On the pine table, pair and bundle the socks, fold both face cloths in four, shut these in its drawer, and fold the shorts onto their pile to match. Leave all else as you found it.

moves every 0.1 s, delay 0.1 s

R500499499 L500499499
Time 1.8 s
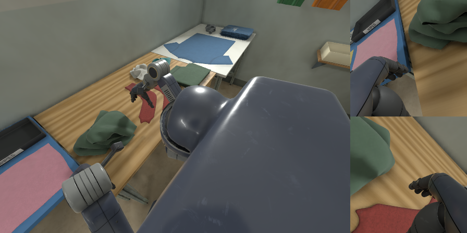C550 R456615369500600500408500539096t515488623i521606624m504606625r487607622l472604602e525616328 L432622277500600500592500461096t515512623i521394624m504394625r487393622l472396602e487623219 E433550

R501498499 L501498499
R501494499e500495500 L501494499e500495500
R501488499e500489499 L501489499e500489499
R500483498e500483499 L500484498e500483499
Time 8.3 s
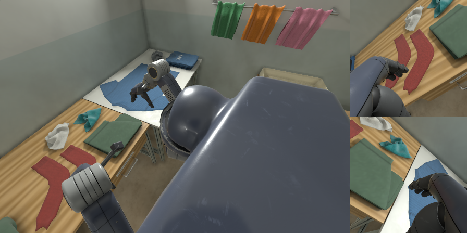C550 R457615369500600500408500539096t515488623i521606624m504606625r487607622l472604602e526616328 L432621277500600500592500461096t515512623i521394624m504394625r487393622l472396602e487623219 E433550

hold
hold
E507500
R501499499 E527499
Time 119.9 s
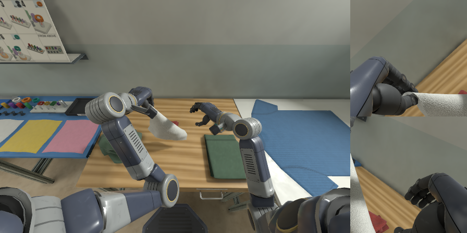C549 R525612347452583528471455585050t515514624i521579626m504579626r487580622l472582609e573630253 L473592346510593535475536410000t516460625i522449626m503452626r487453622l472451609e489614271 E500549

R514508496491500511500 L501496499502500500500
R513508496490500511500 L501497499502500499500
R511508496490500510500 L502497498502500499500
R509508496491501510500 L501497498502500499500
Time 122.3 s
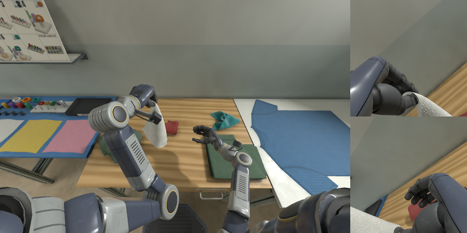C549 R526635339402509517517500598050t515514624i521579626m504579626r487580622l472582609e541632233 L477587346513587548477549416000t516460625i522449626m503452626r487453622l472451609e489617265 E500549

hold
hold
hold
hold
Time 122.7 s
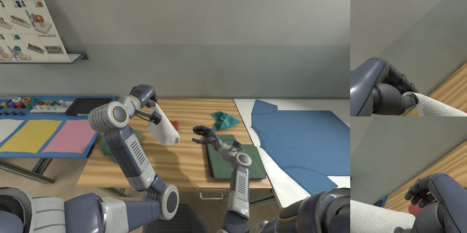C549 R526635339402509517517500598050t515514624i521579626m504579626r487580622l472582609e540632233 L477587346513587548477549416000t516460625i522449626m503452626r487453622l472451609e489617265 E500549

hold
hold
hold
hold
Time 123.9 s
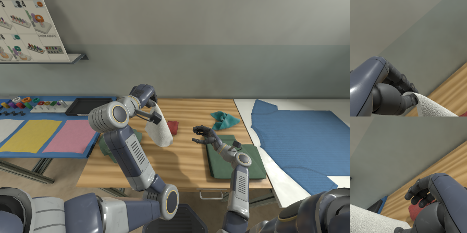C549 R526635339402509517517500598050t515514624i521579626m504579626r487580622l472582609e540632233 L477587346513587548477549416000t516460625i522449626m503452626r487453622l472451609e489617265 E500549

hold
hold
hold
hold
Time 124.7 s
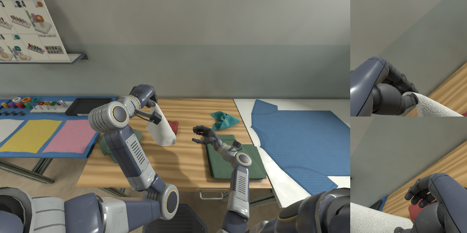C549 R526635339402509517517500598050t515514624i521579626m504579626r487580622l472582609e540632233 L477587346513587548477549416000t516460625i522449626m503452626r487453622l472451609e489617265 E500549

hold
hold
hold
hold
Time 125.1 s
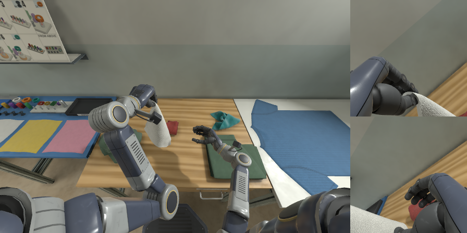C549 R526635339402509517517500598050t515514624i521579626m504579626r487580622l472582609e540632233 L477587346513587548477549416000t516460625i522449626m503452626r487453622l472451609e489617265 E500549

hold
hold
hold
hold
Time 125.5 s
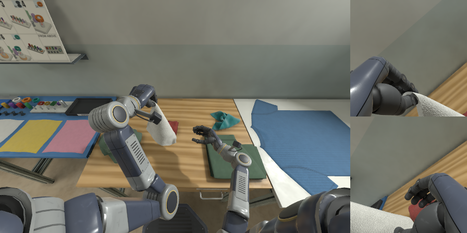C549 R526635339402509517517500598050t515514624i521579626m504579626r487580622l472582609e540632233 L477587346513587548477549416000t516460625i522449626m503452626r487453622l472451609e489617265 E500549

hold
hold
hold
hold
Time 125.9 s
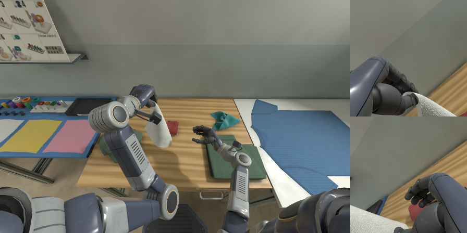C549 R526635339402509517517500598050t515514624i521579626m504579626r487580622l472582609e540632233 L477587346513587548477549416000t516460625i522449626m503452626r487453622l472451609e489617265 E500549

hold
hold
hold
hold
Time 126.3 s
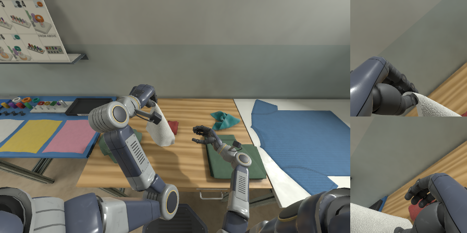C549 R526635339402509517517500598050t515514624i521579626m504579626r487580622l472582609e540632233 L477587346513587548477549416000t516460625i522449626m503452626r487453622l472451609e489617265 E500549

hold
hold
hold
hold
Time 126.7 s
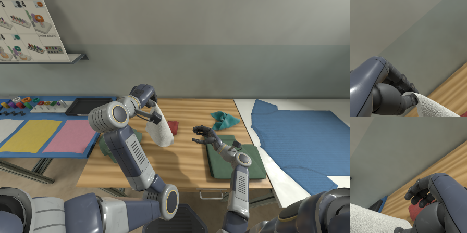C549 R526635339402509517517500598050t515514624i521579626m504579626r487580622l472582609e540632233 L477587346513587548477549416000t516460625i522449626m503452626r487453622l472451609e489617265 E500549

hold
hold
hold
hold
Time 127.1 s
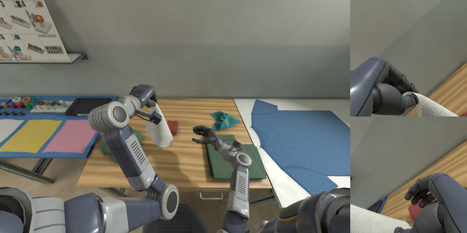C549 R526635339402509517517500598050t515514624i521579626m504579626r487580622l472582609e540632233 L477587346513587548477549416000t516460625i522449626m503452626r487453622l472451609e489617265 E500549

hold
hold
hold
hold
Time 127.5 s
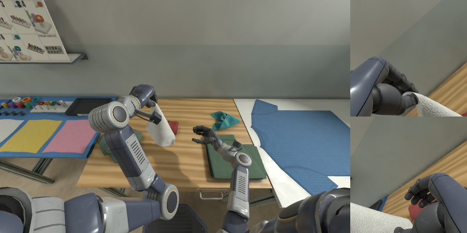C549 R526635339402509517517500598050t515514624i521579626m504579626r487580622l472582609e540632233 L477587346513587548477549416000t516460625i522449626m503452626r487453622l472451609e489617265 E500549

hold
hold
hold
hold
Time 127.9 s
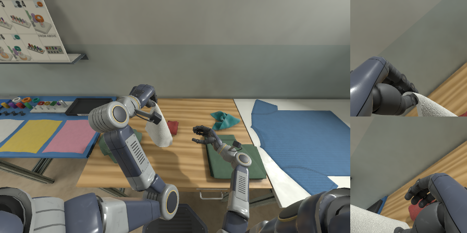C549 R526635339402509517517500598050t515514624i521579626m504579626r487580622l472582609e540632233 L477587346513587548477549416000t516460625i522449626m503452626r487453622l472451609e489617265 E500549

hold
hold
hold
hold
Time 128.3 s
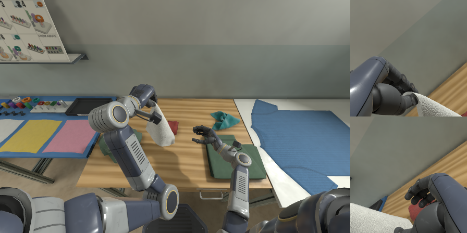C549 R526635339402509517517500598050t515514624i521579626m504579626r487580622l472582609e540632233 L477587346513587548477549416000t516460625i522449626m503452626r487453622l472451609e489617265 E500549

hold
hold
hold
hold
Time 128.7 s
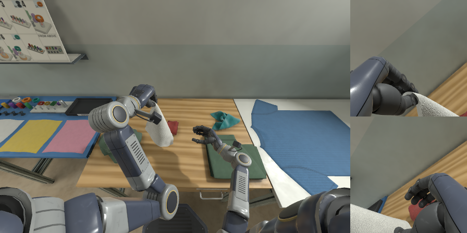C549 R526635339402509517517500598050t515514624i521579626m504579626r487580622l472582609e540632233 L477587346513587548477549416000t516460625i522449626m503452626r487453622l472451609e489617265 E500549

hold
hold
hold
hold
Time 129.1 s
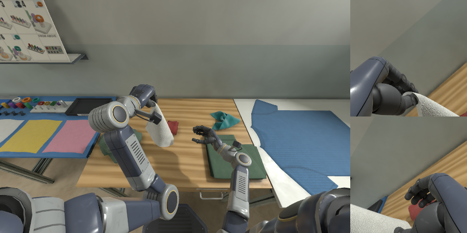C549 R526635339402509517517500598050t515514624i521579626m504579626r487580622l472582609e540632233 L477587346513587548477549416000t516460625i522449626m503452626r487453622l472451609e489617265 E500549

hold
hold
hold
hold
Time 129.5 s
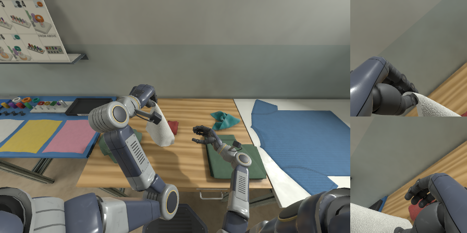C549 R526635339402509517517500598050t515514624i521579626m504579626r487580622l472582609e540632233 L477587346513587548477549416000t516460625i522449626m503452626r487453622l472451609e489617265 E500549

hold
hold
hold
hold
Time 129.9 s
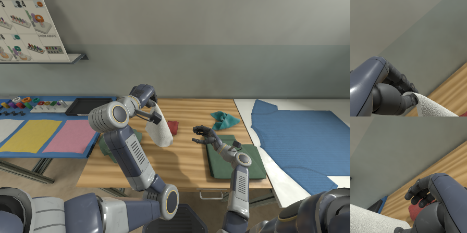C549 R526635339402509517517500598050t515514624i521579626m504579626r487580622l472582609e540632233 L477587346513587548477549416000t516460625i522449626m503452626r487453622l472451609e489617265 E500549

hold
hold
hold
hold
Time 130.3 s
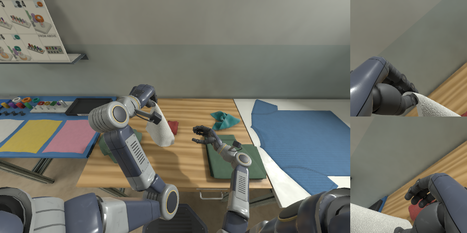C549 R526635339402509517517500598050t515514624i521579626m504579626r487580622l472582609e540632233 L477587346513587548477549416000t516460625i522449626m503452626r487453622l472451609e489617265 E500549

hold
L500499500500498500500
L500499501500496499500
L500500503499493498500
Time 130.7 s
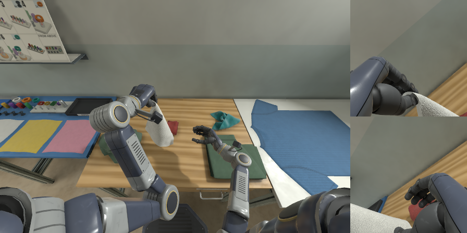C549 R526635339402509517517500598050t515514624i521579626m504579626r487580622l472582609e540632233 L477587347512587548479549415000t516460625i522449626m503452626r487453622l472451609e489617265 E500549

L500500505499490497500
L500500506499488497500
L500500506498488497500
L500500505498488497500
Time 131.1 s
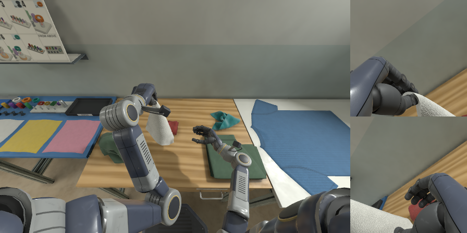C549 R526635339402509517517500598050t515514624i521579626m504579626r487580622l472582609e540632233 L477587350509588547495548412000t516460625i522449626m503451626r487453622l472451609e490617263 E500549

L500499505499488497500
L500499506499488496500
L500500506498488496500e511492498
L500500505498488497500
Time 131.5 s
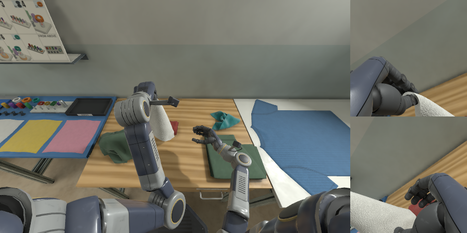C549 R526635339402509517517500598050t515514624i521579626m504579626r487580622l472582609e540632233 L477587353505589546514545412000t516460625i522449626m503451626r487453622l472451609e493615261 E500549

L500500505498488497500
L500500506498488497500
L500500506498488497500
L500499505499488497500
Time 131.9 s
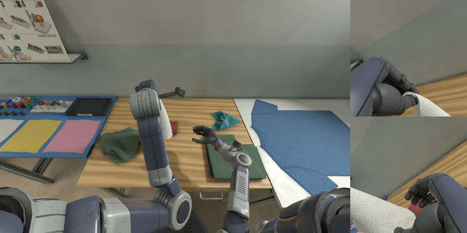C549 R526635339402509517517500598050t515514624i521579626m504579626r487580622l472582609e540632233 L477588355501590544532541415000t515460625i522449626m503451626r487453622l472451609e498611261 E500549

L500500505499488497500
L500500505498488497500
L499500505498488497500
L499500505498488496500
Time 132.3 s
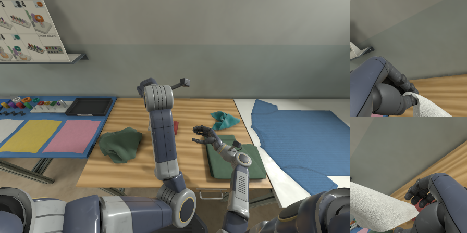C549 R526635339402509517517500598050t515514624i521579626m504579626r487580622l472582609e540632233 L477588358497591541549537421000t515460625i522449626m503451626r487453622l472451609e500608262 E500549

L499500504498488496500
L499499504498488497500
L500500505498489497500
L500500505499489495500
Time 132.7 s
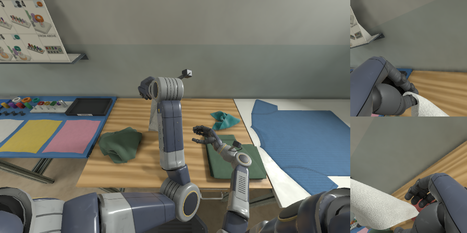C549 R526635339402509517517500598050t515514624i521579626m504579626r487580622l472582609e540632233 L477588361494593537566531432000t515460625i522449626m503451626r487453622l472451609e503602266 E500549

L499499504499489494500
L498500504499489494500e506487507
L499500504499490493500
L499500503499490493500
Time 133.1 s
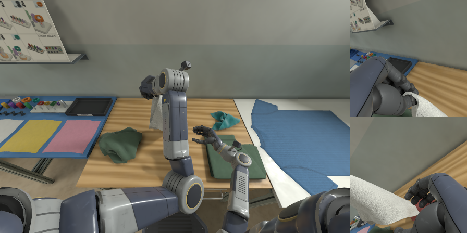C549 R526635339402509517517500598050t515514624i521579626m504579626r487580622l472582609e540632233 L477588363498594535580523444000t515459625i522449626m503451626r487453622l472451609e506597270 E500549

L498499503499490493500
L498500504499490492500
L499500504500490492500
L499500504500490493500
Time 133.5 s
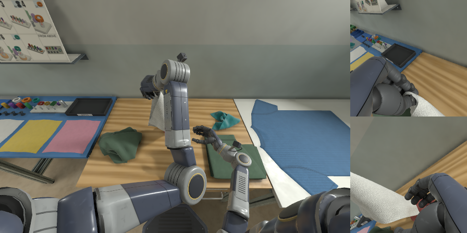C549 R526635339402509517517500598050t515514624i521579626m504579626r487580622l472582609e540632233 L477589365503594534589513457000t515459625i522450626m503451626r487453622l472451609e507592274 E500549

L499500503499489493500
L498500503499489493500
L498499503499490493500
L499499503499490493500
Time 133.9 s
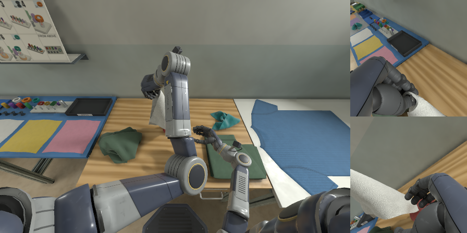C549 R526635339402509517517500598050t515514624i521579626m504579626r487580622l472582609e540632233 L477589367507594534596504471000t515459625i522450626m503451626r487453622l472451609e507588277 E500549

L499500503500490493500
L499500503500490492500
L498500503499490492500
L498500503499490493500
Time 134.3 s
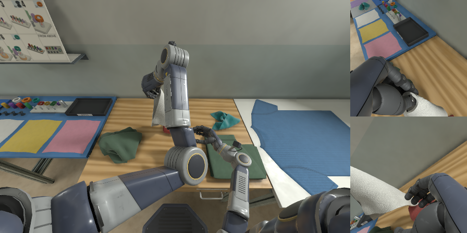C549 R526635339402509517517500598050t515514624i521579626m504579626r487580622l472582609e540632233 L477589369512593535599492486000t515459625i522450626m503451626r487453622l472451609e507583281 E500549

L498500503499490493500
L498499503499490492500
L499500502500490493500e499486508
L499500502500489493500
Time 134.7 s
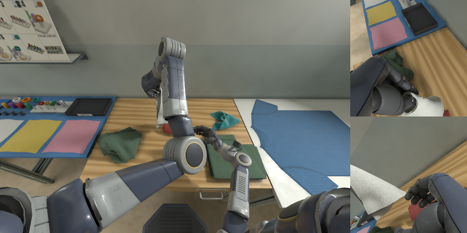C549 R526635339402509517517500598050t515514624i521579626m504579626r487580622l472582609e540632233 L477589371517592536598481502000t515459625i522450626m503451626r487453622l472451609e506578285 E500549

L499499502499490493500
L499500502499490492500
L499500502500490492500
L498500502499490493500
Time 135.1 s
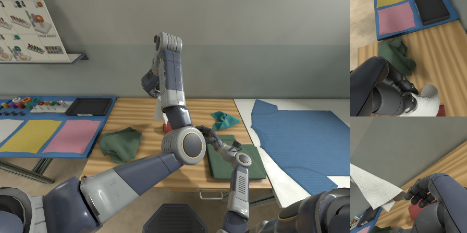C549 R526635339402509517517500598050t515514624i521579626m504579626r487580622l472582609e540632233 L477589372521590538594471518000t515459625i522450626m503451626r487453622l472451609e505573289 E500549

L498500502499491494500
L499499501500493495500
L499499500500495496500
hold
